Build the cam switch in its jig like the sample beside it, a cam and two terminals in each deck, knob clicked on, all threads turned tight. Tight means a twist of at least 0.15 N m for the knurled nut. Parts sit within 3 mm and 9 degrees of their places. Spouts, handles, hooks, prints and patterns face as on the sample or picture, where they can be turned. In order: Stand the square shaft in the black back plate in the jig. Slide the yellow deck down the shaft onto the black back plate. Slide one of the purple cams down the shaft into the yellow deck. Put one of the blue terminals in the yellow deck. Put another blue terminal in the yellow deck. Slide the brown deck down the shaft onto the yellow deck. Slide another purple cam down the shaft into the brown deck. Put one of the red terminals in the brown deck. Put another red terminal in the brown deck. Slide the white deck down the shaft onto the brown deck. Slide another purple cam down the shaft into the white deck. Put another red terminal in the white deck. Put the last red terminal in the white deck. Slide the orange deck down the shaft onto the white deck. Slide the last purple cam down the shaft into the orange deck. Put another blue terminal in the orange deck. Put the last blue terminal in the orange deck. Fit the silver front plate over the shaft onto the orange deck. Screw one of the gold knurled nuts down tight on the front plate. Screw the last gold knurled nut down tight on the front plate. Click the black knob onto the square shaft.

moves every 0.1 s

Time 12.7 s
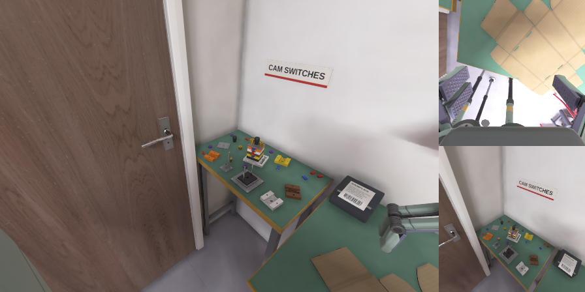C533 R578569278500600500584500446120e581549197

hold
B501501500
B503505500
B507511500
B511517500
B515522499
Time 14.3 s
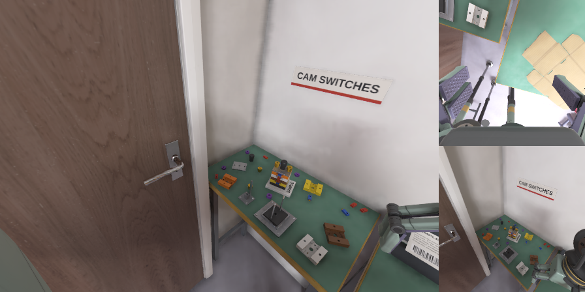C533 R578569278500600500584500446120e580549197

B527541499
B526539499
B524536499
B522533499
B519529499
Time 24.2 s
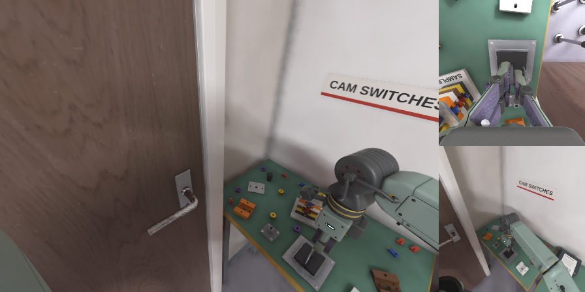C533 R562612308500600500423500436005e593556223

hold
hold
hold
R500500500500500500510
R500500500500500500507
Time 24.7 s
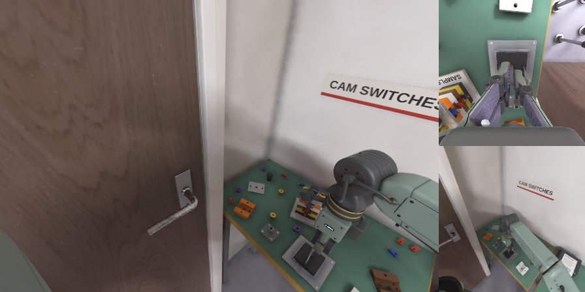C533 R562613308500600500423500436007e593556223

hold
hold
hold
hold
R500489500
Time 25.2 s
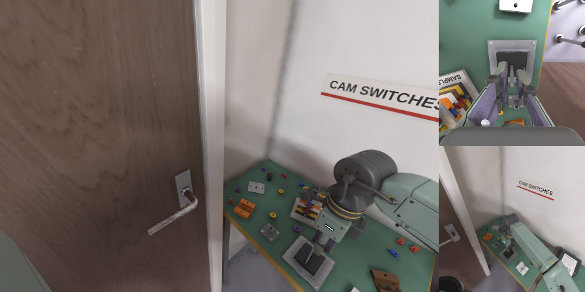C533 R562613308500600500423500436013e593556223

R500476500
R500462500
R503455502500499500540
R515462511500491500540
R527475521500482500540
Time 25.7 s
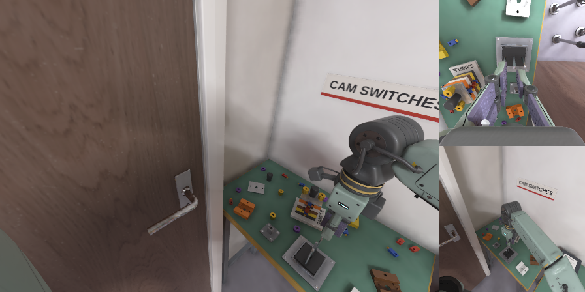C533 R565595310500600501426501432018e591550224

R533490526499474500540
R534500526499468500540
R533507525500464500540e506510521
R531510524501464499537e502502517
R531512524501464499500e503506518
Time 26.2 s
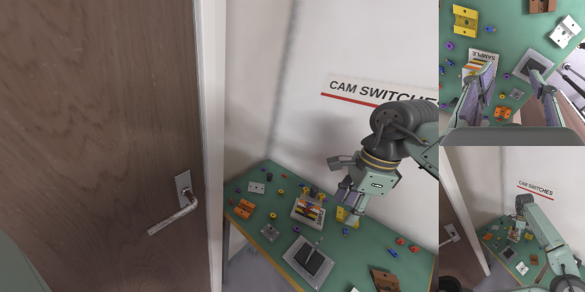C533 R582594323499600500474500404061e594554236

R531514524501464499500e504512520
R530517524500464499500e501504518
R529519523500463499500e501505518
R528521521501463499500
R527524520501464499500
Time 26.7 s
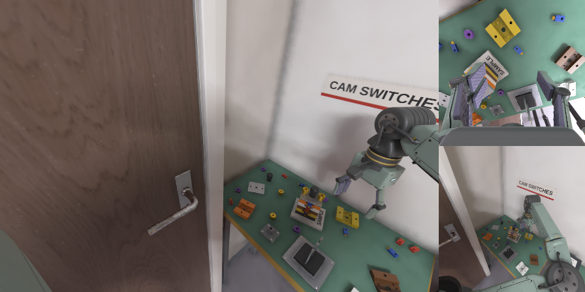C533 R597603334499600500538500407080e596559246

R525528519501464499500
R522530518501465499500
R518533514501470499500
R514534511500478499500
R509530506500487499500
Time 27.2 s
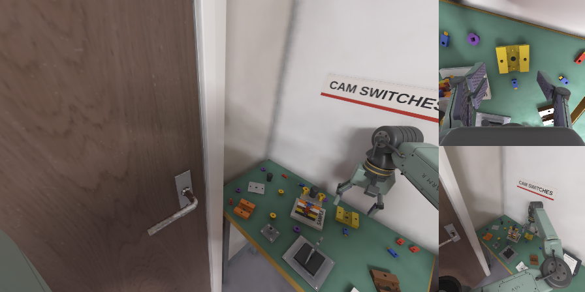C533 R608619343500600500581500442080e597570254

R503521503500494500500
R501511501
R500504500501499500500
R500501500
hold
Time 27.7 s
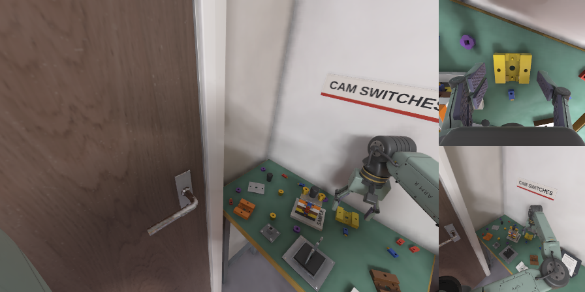C533 R609624343500600500585501447080e597573254

hold
hold
hold
R499500500
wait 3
R501508500
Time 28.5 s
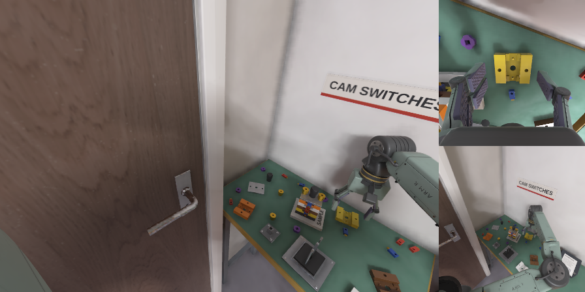C533 R608624344500600500585501447080e597573254

R501515500
R501517500
R500513500
R500507500
R500503500
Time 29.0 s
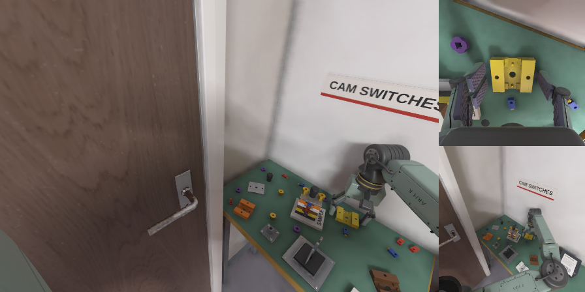C533 R609631344500600500585501447080e598576254

hold
R500500500500500500476
hold
hold
hold
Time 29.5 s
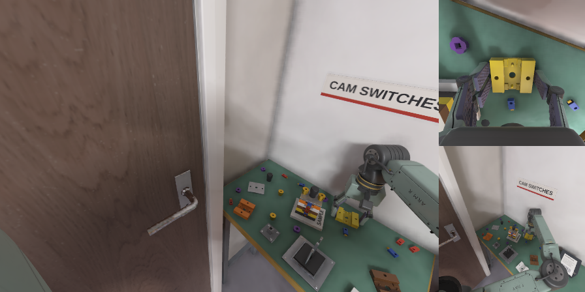C533 R609631344500600500585501447065e598576254

hold
hold
hold
hold
hold
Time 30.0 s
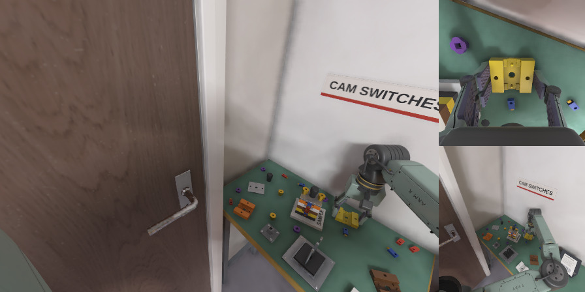C533 R609631344500600500585501447063e598576254

R500500500500500500504
hold
hold
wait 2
R500489500
R499477500500502500500
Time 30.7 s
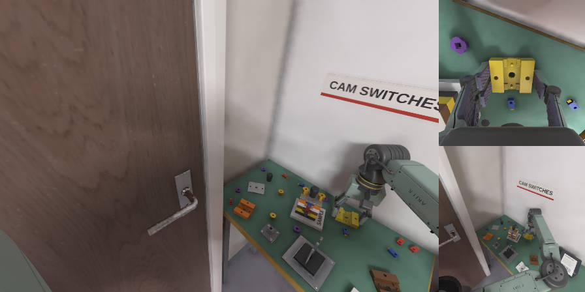C533 R609630343500600500584501447063e597575254

R496463498500508500500
R492455495500516500500
R486456490500526500500
R481461486499533500500
R477469482499535500500
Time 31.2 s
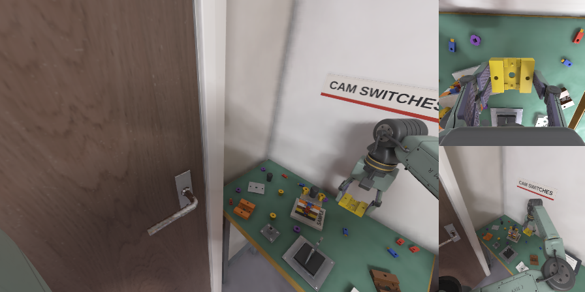C533 R603609340500600501561500421063e596564251

R474475480500536501500
R471480478500537501500
R469485478500536501500
R467488477500536501500
R467492476500536501500
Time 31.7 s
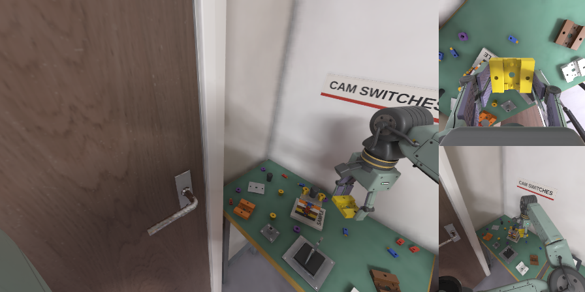C533 R588599328501600501500501400063e595555239

R466495475500537501500
R466499476500536501500
R465502475500537501500
R467506476499535501500e497498482
R469511477499529501500e500505484
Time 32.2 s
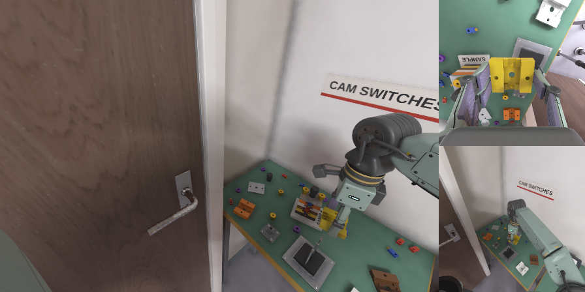C533 R570599315501600501439502421063e591547228

R472516480500521501500
R481517487500513501500
R490514493500506501500
R496509498
hold
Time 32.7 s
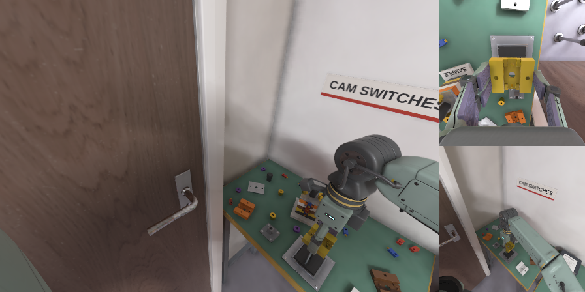C533 R561606309501600500423501436063e591548223

R500500500
hold
hold
R500502500
R500504500
R500505500
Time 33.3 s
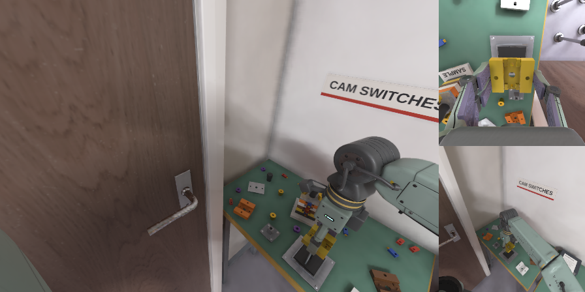C533 R561607309501600501423501436063e591549223

R500505500
R500506500
R500506500
R500505500
R500505500
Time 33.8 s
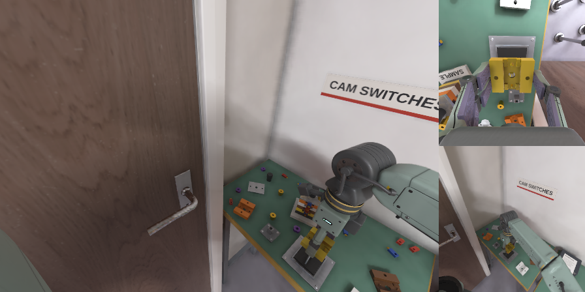C533 R561610309500600500423501436063e591550224

R500505500
R500506500
R500500500
hold
hold
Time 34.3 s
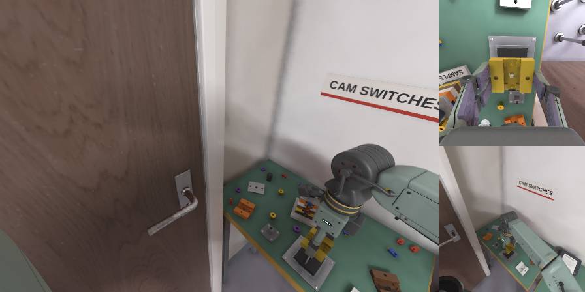C533 R561611309500600500423501436063e591550224

hold
hold
hold
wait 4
R500501500
hold
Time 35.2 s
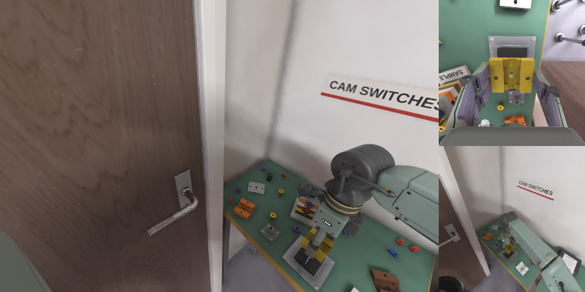C533 R561611309500600501423501436063e591550224

R499501500
hold
R499500501
R500500501
R501500501
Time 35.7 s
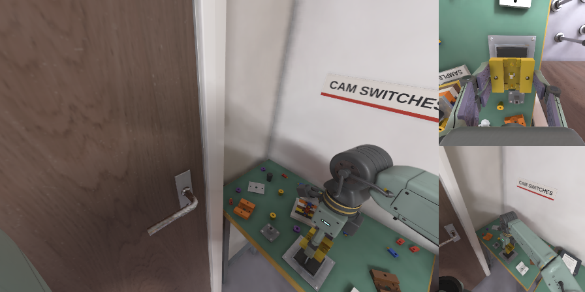C533 R561611309500600500423501436063e592550224

hold
R501500500
R501501500
R501503500
R500505500
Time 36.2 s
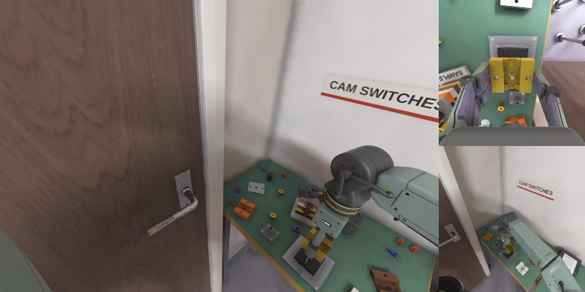C533 R561612309500600500423501436063e592551224

R500506499
R500506500
R500506500
R500506500
R500505500
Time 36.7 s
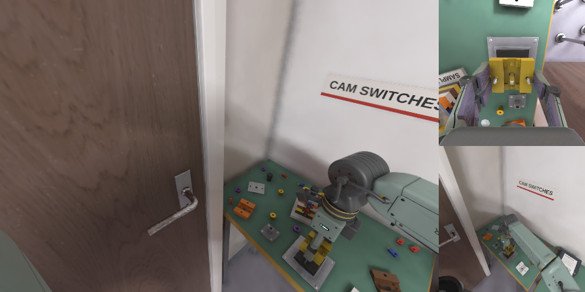C533 R561615309500600500423501436063e592552224

R500505500
R500506500
R500506500
R500506500
R499506500
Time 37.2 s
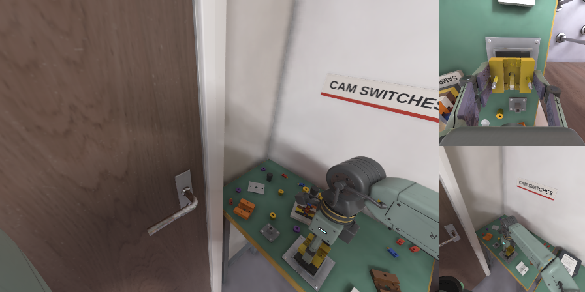C533 R561618309500600501423501436063e593553224

R499506500
R500505500
R500506500
R500506500
R500506500
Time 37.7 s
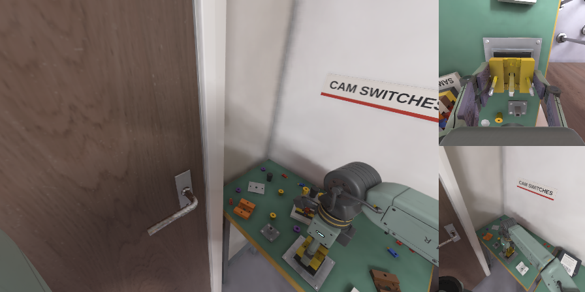C533 R561621309500600501423501436063e593555225

R500505500
R500506500
R500506500
R500506500
R500505499
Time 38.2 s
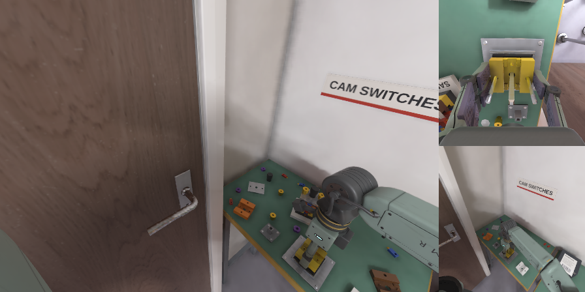C533 R561624309500600500423501436063e594556225

R500506499
R500505500
hold
hold
R500500500
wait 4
R500500499
hold
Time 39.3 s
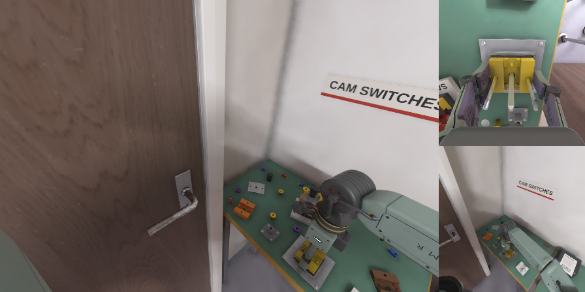C533 R561626309500600501423501436063e594557225

hold
hold
R500500500500500500511
hold
hold
hold
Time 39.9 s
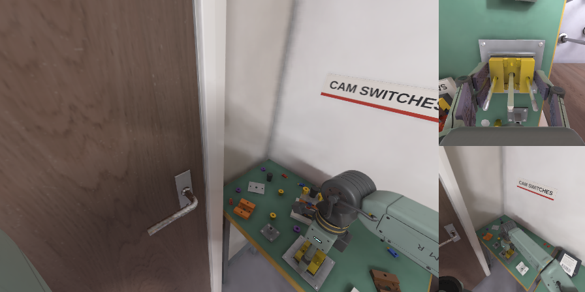C533 R561626309501600501423501436075e594557225

hold
hold
R500489500
R500476500
R501462500
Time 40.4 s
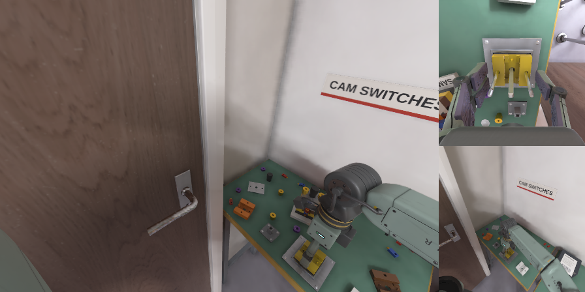C533 R561619309501600501423501436074e593555224

R500456501
R495457508500499500500e497487509
R489465517499497500462e504499526
R480482530499491500500e507504543
R473497540499484500500
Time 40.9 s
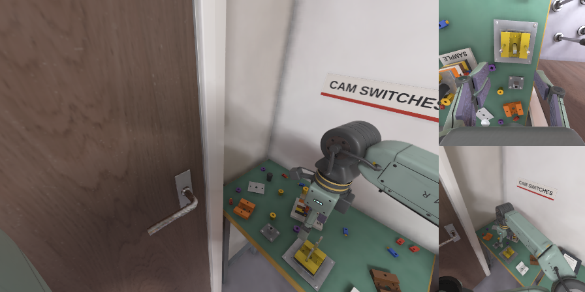C533 R555603318501600500429501430067e593550233

R471506544500478500500
R470508545500475500500
R471510544500474500500
R470512544500473500500
R470513544501473500500
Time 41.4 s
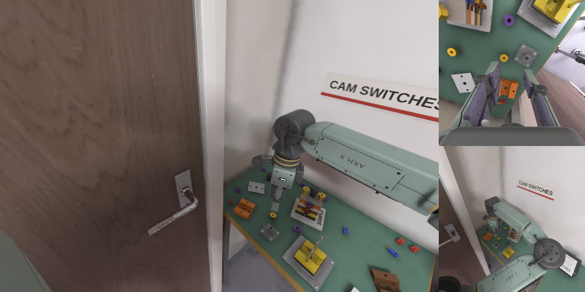C533 R540607341500600499468500405036e591553264

R470514544501473501500
R472515542501474500500
R472517542501473500500
R472519542501474500500
R474520540501476500500
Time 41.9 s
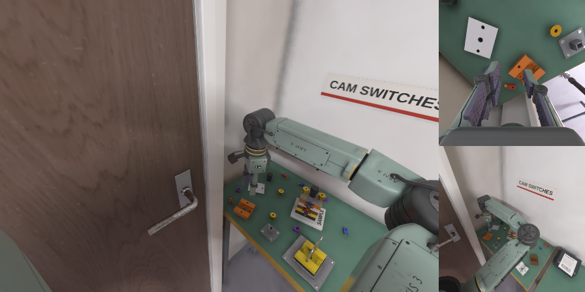C533 R525616363500600500514500401036e581560289

R477521536501481500500
R482520528501488500500
R488518518501494500500
R494515509501498500500
R498509504
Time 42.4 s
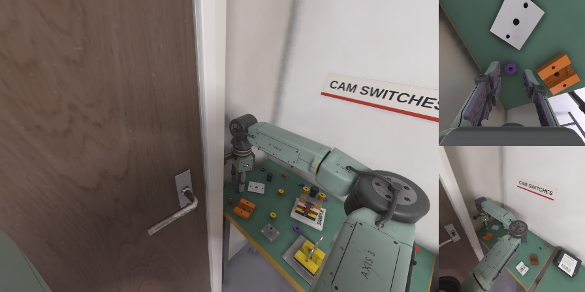C533 R518625374500600500530500405036e573566302

hold
hold
R500500500
R500501500
R500506500500501500500
R500510501500503500500
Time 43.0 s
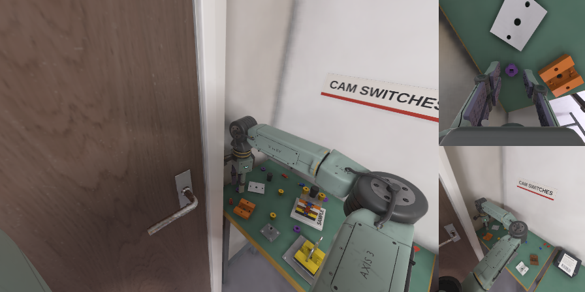C533 R518627374500600500529500404036e573567302

R500511501
R500509500
R500506499
hold
R500501500
R500500500500500500479
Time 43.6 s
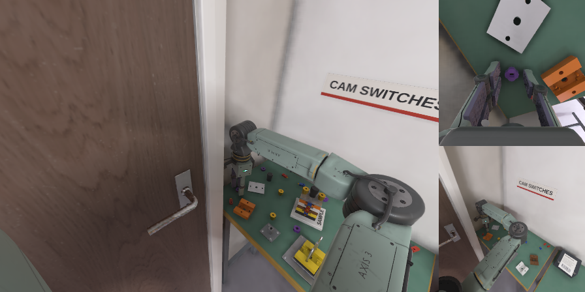C533 R518630374500600500527500404036e573569302

hold
hold
hold
hold
hold
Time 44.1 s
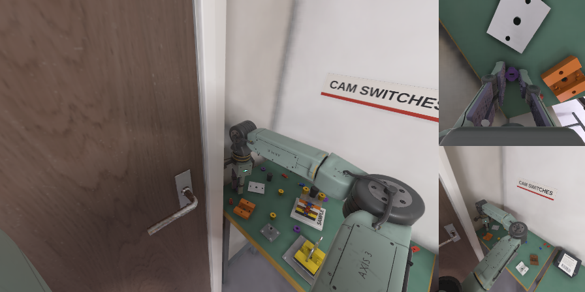C533 R518630374500600500527500404021e573569302

hold
hold
R503492496
R507483490
R515476478500497500500
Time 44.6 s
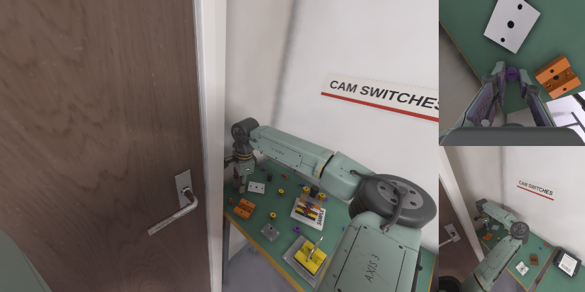C533 R520625371500600501528501404020e574567300

R521474468500494500500
R526476462499493500500
R527479459499492500500
R529481456499491500500
R529482456499490500500
